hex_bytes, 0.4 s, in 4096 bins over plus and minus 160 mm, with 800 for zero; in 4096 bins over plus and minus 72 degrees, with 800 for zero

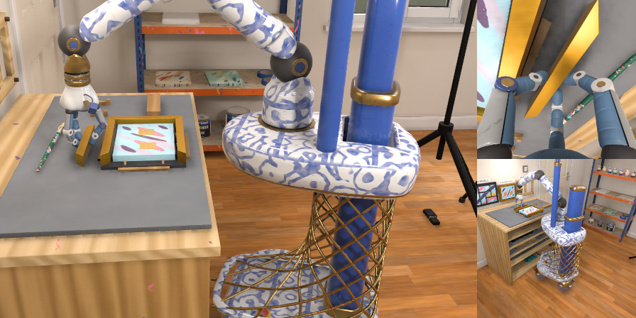R -375 549 1224, -2 100 0, -99 -2 -10, 23, tips 0 -22 146, 15 10 145, -16 10 144. Base. Camera 1391, 2 43 90, 100 -3 0

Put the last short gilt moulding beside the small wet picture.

800800800800800800F658008077F48218078057DF7FF809800800800
